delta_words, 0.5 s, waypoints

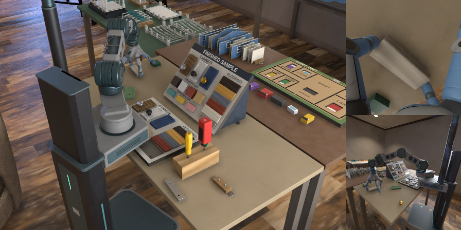R -232 1104 2028, 3 100 2, -46 0 89, 114, tips 0 -67 158, 117 0 144, 0 67 157, -117 0 144. Base. Camera 1137, -1 58 82, 100 1 0

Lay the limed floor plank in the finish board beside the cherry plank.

R right 50 up 40 near 80 cw 11 close 15t500503500i494500504m500493500r508500506
